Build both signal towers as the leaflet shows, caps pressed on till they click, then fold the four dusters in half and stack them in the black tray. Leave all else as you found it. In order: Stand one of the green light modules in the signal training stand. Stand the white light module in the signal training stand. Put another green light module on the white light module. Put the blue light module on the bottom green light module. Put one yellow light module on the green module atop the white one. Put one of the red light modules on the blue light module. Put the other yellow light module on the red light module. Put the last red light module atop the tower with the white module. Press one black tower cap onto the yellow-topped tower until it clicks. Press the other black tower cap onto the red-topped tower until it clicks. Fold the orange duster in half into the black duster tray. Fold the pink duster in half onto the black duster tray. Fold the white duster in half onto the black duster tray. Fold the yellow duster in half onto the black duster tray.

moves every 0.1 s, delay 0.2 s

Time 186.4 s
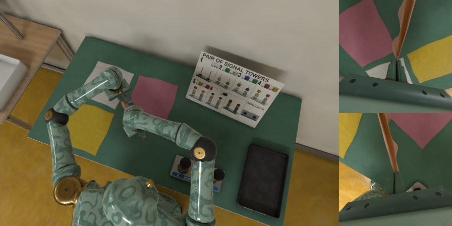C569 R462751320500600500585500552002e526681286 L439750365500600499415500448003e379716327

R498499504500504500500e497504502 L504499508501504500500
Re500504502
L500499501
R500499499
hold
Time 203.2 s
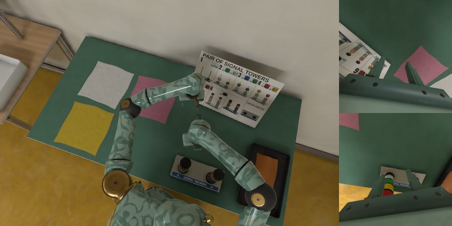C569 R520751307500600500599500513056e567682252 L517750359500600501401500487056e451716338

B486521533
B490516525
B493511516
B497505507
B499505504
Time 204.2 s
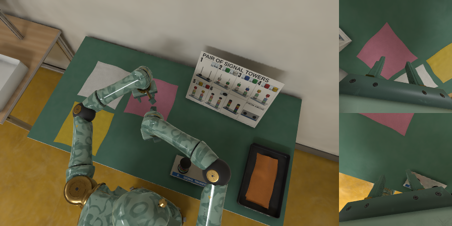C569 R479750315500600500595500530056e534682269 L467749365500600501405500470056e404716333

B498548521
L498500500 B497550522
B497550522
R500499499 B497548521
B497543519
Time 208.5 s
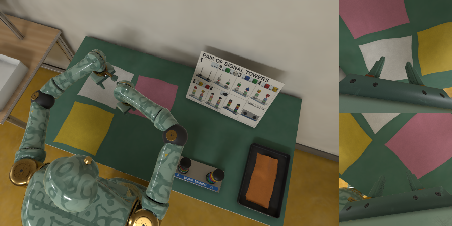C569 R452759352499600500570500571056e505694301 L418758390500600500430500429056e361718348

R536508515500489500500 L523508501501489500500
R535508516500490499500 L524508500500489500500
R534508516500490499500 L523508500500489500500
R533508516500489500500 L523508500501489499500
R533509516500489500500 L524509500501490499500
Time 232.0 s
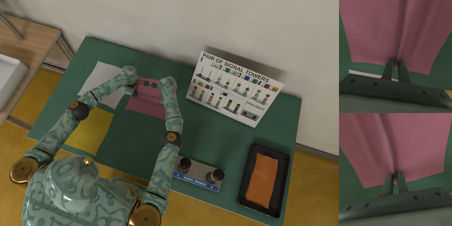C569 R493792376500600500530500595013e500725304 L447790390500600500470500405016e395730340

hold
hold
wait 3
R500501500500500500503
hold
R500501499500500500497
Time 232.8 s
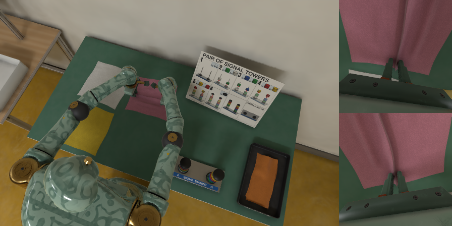C569 R493792376500600500530500595013e501725304 L447790390500600500470500405016e395730340

hold
hold
hold
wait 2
R500501500500500500503
hold
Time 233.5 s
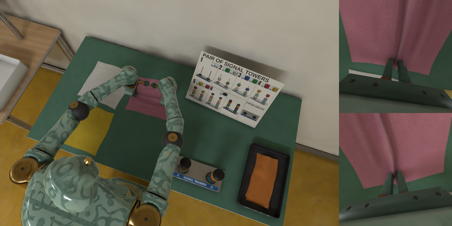C569 R493792376500600500530500595013e501725304 L447790390500600500470500405016e395730340

R500501500500500500497
hold
hold
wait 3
R500501499500500500503
hold
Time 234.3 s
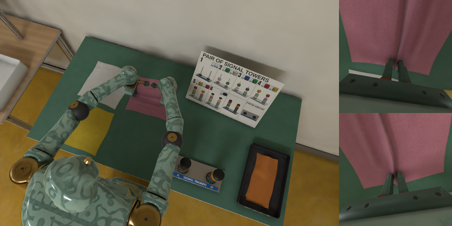C569 R494792376500600500530500595013e501725304 L447790390500600500470500405016e395730340

R500501500500499500497
hold
hold
hold
hold
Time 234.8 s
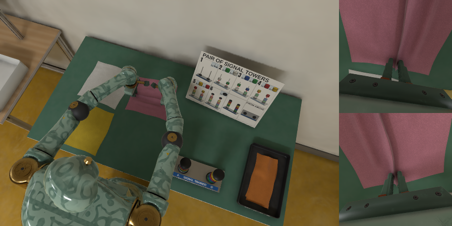C569 R494792376500600500529500596013e501725304 L447790390500600500470500405016e395730340

hold
hold
R500501500500500500503
hold
R500501499500500500497
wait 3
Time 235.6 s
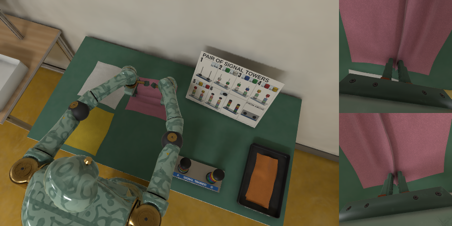C569 R494792376500600500529500596013e501725304 L447790390500600500470500405016e395730340

hold
hold
R500501500500500500496 L499501500500500500494
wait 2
L500501500500500500497
hold
L500501500500500500506
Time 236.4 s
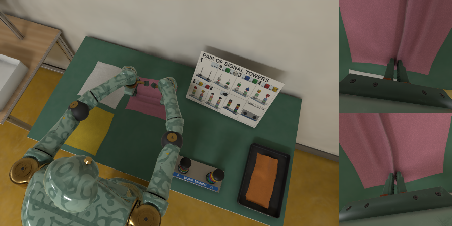C569 R494792376500600500529500596008e501725304 L447790390500600500470500405009e395730340

hold
hold
R500501499500501500495 L500501500500500500495
hold
R500501500
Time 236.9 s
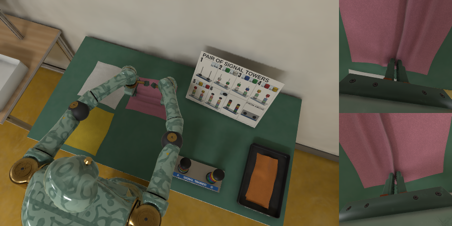C569 R494792376500600500529500596008e501725304 L447790390500600500470500405008e395730340

hold
hold
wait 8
R500499500
R500497500500500500511
R501496502
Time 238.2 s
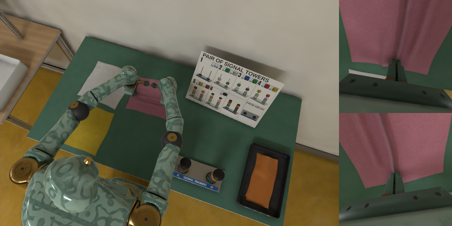C569 R494792376500600500530500595002e501725304 L447790390500600500470500405003e395730340

R501496505500499500513
R501497506
R501498505499500500500
hold
hold
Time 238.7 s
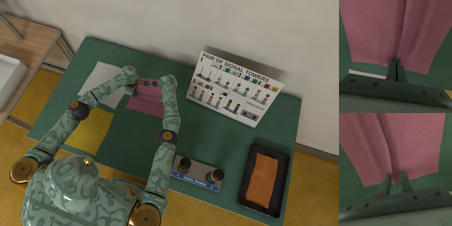C569 R494791378499600500529500596026e496725306 L447790391500600500470500404003e395730340

hold
hold
hold
hold
hold
hold
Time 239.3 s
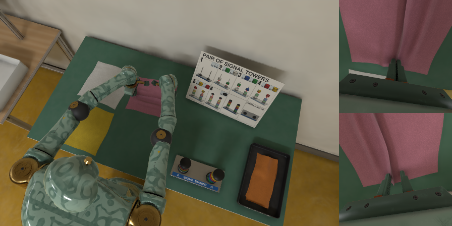C569 R494791378500600499529501596026e489725307 L447790391500600500470500404003e395730340

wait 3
R500502499e507500498
R499504498e515500496
R500504498e511500497
R500503499e502501498
R500503499e499502499
hold
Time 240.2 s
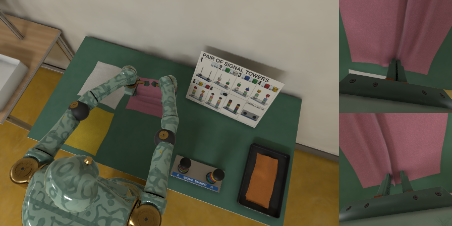C569 R494792377500600499529501596026e493725306 L447790391500600500470500404003e395730340

hold
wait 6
R500503499500500500496
R499503498499500500492
hold
R499503497500500500496
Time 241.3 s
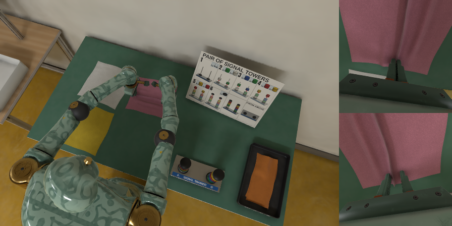C569 R494792377500600500530500596026e494725306 L447790390500600500470500405003e395730340

hold
R499503496499500500496
hold
R499503497499500501497
R499503496
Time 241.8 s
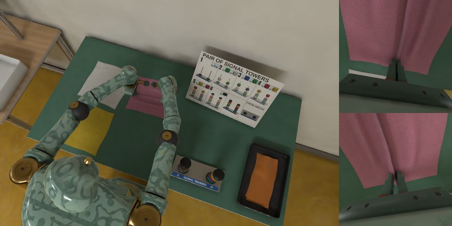C569 R494792377500600500530500596011e497725306 L447790391500600500470500404003e395730340

hold
R500503496
hold
R500503497
hold
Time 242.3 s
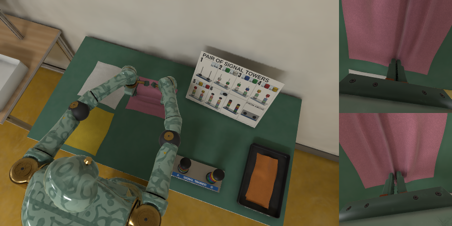C569 R493792376499600499530501596009e499724305 L447790391500600500470500405003e395730340

R500503497
hold
hold
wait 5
R500500497 L500498499
R500496497500499499500 L499494499500499500500
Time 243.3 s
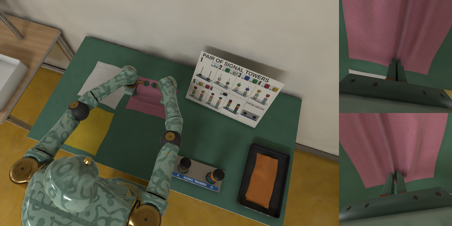C569 R493792376499600499530501595009e500724305 L447790391500600500470500405003e395730340

R500490497500499499500 L499489499
R499484497500499500495 L499485498500499500500
R499481497 L499482497
R499480497 L499481497
R498481497500499500500 L498482498500499500500
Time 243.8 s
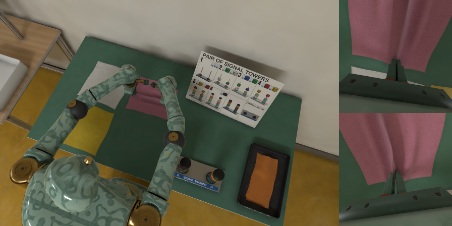C569 R493788375500600500528500596003e504722304 L447786390500600500472500404003e393728341

R498480497 L499481498
R498480496 L499481497
R499480496 L498481497
R498480497 L498481498
R498480497 L499480497
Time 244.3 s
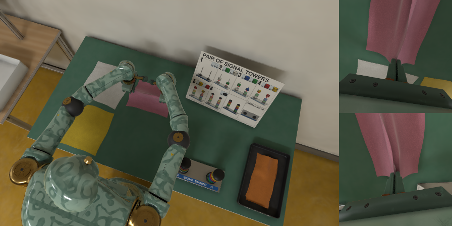C569 R493777373500600500527500596002e508716302 L447776389500600501473501404003e390724343

R498481495 L498481496
R497481495500501500500e504486498 L497481497499501500500
R496482494e504485497 L496482496e494488502
R495483492500502500500 L496483495500501500500
R494484490 L495484494500502500500
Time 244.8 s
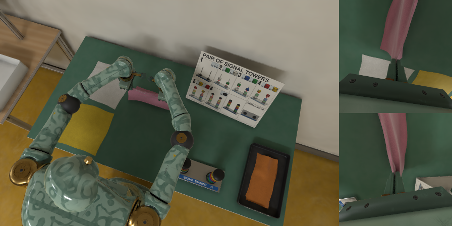C569 R492767372500600500528500596002e511709301 L446766388500600500472500404003e387719345

R493485490499502500500 L494485493500503500500
R493487491499502500500 L494487494
R494489492500502500500 L494489494499502500500
R495491493 L496491495
R497493495500501500500 L497493497
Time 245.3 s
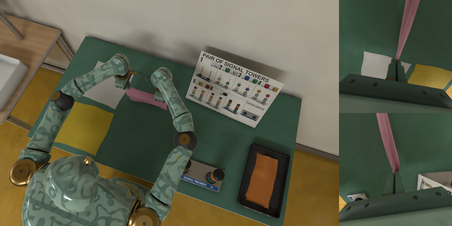C569 R488759367500600499531501595002e514703299 L443757385500600501469501405003e382715346

hold
hold
hold
hold
R499499499 L500499499
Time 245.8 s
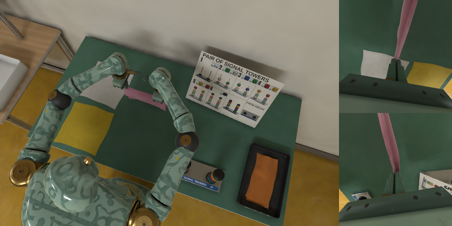C569 R487756365500600499533501595002e515701298 L442755384500600500467500405003e380713347

hold
hold
L499499499
hold
hold
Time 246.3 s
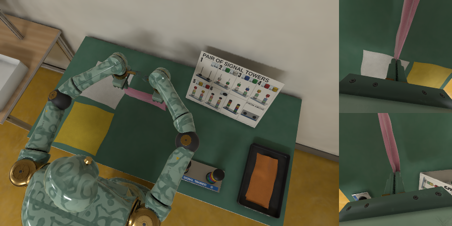C569 R487756365500600499532501595002e515701298 L442755384500600500467500405003e380713347

hold
hold
hold
hold
hold
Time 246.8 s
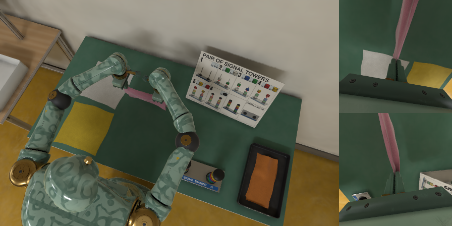C569 R487756365500600499532501595002e515701298 L441754384500600500467500405003e380713347

hold
hold
hold
hold
hold
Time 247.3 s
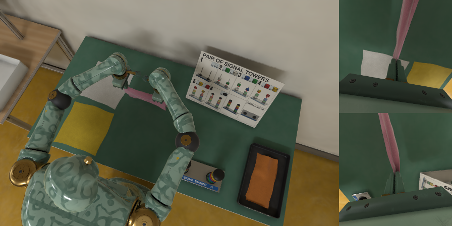C569 R487756365500600499532501595002e515701298 L441754384500600500467500405003e380713347

hold
hold
hold
hold
hold
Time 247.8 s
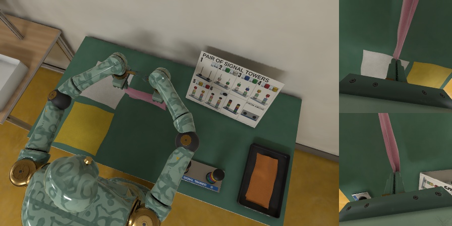C569 R487756365500600499532501595002e515701298 L441754384500600500467500405003e380713347

hold
R496499497500502500500 L496499500500502500500
R490498495500504500500 L492499501500504500500
R484497492500506500500 L488498501500506500500
R480498490500507500500 L485498501500508501500
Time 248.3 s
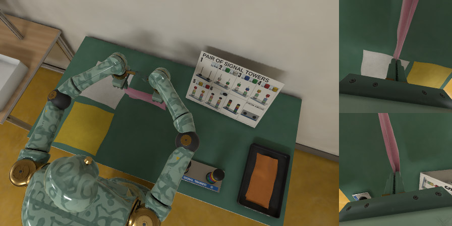C569 R486756365500600499534501594002e515700298 L441754384500600500466500406003e379713347

R476498488501509500500 L483497501500509501500
R474497488501510500500 L481497502500509500500
R473496487500510500500 L480497502500510500500
R472497487500510500500 L481498502500510500500
R472497488500510501500 L482498502500510500500
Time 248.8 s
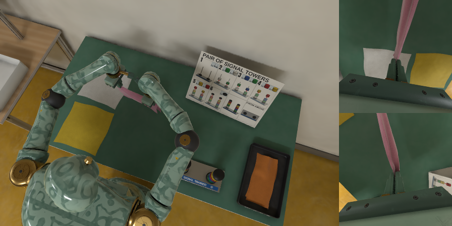C569 R475755359500600500548499588002e514697297 L433753385500600500453500412003e372714348

R472497488500510501500 L482497501500510501500
R471497488500510500500 L482497501500510501500
R471497488500510500500 L482497501500510500500
R471497488500510501500 L482498501500510500500
R470497488500509500500 L483497500500510500500
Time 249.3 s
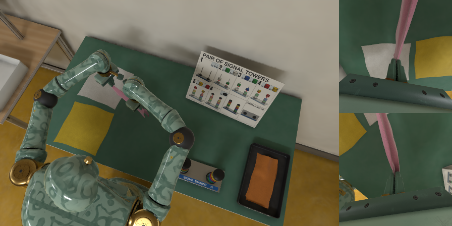C569 R459753352500600500564500577002e508691299 L422752386499600500436500423003e363715348

R470497488500509500500 L483497500500510500500
R470497489500510500500 L482497500500509500500
R470498490500510501500 L483498500500509500500
R470497490500510501500e478489501 L484498500500510500500
R470497490500510500500 L484497499500510500500
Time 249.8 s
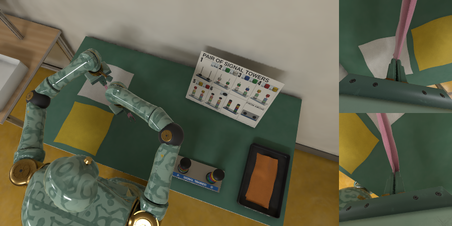C569 R443752346501600500577500564002e499686300 L413751387500600500423500436003e354717348

R470497490501509500500 L484497499500510500500
R473497491501508501500 L486497499500508500500
R477498492500507501500 L489497498500507501500
R482499495500506500500 L492498499500506501500
R487499496500504500500e490502502 L494499500500504500500
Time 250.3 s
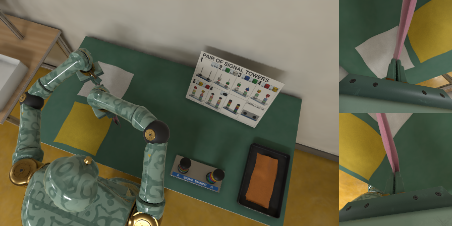C569 R426751341500600500587500549002e486681301 L404750387501600501413501451003e347718346

R494499498500502500500 L497499499
R499499499
L500500499
hold
hold
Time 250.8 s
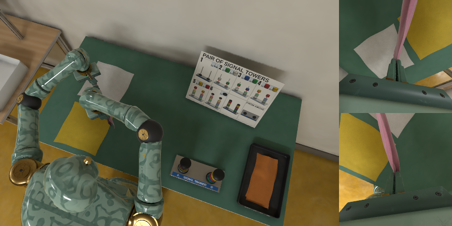C569 R421751339501600500590500543002e481681301 L401750386500600500410500457003e345718346

hold
hold
hold
hold
hold
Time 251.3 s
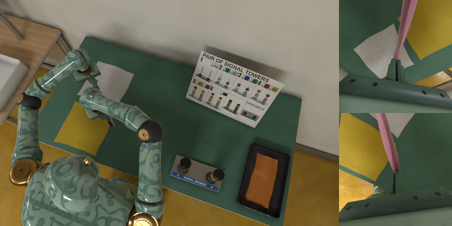C569 R421750339500600500590500543002e481681301 L401750386500600500410500457003e345718346

hold
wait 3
B500499500
B500493496
B500481490
B500468484
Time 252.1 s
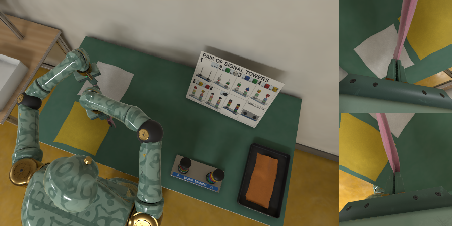C569 R421751339501600500590499543002e482681301 L402750386500600500410500457003e345718346

B500456478
B499448473
B499443470
B499440469
B499442471
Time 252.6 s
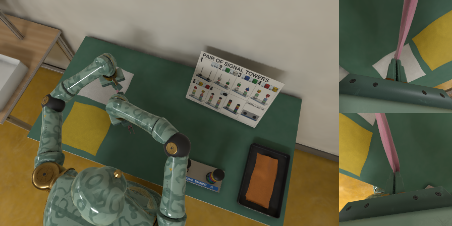C569 R451751330501600500593500536002e505681289 L436750379500600500407500464003e372718343

B500446473
B500454477
B500466482
B500479489
B500491495
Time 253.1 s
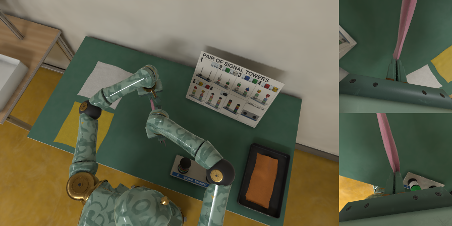C569 R489750315500600500596500526002e539681268 L478750365500600501404500474003e412718336

B502495494
B505492488
B507487481
B510481474
B513476467
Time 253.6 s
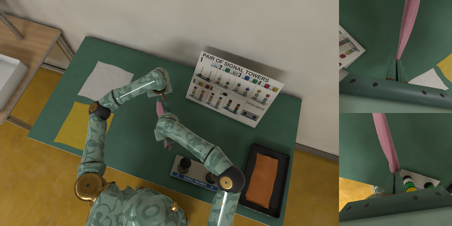C569 R498751312501600500597499523002e548681262 L489750363501600500403501477003e424718335

B515473462
B516468456
B517465452
B519463449
B520461447
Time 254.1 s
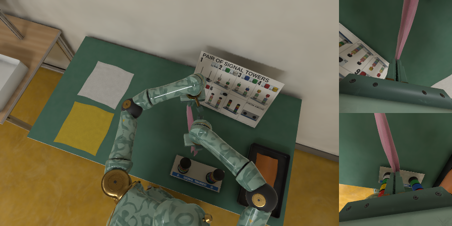C569 R530751305500600500600500508002e571681249 L529750356500600500400500492003e457718338

B520461447
B520461446
B519462448
B518463450
L500499499 B517467455
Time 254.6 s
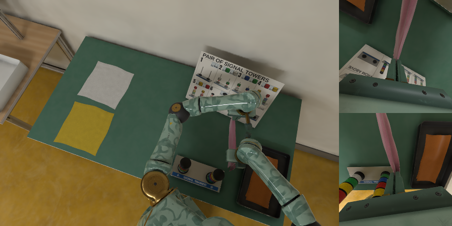C569 R573751286500600500599500487002e601681224 L583750336500600500401500513003e508718334

B516471460
B513474465
B511479471
B509485478
B505490486
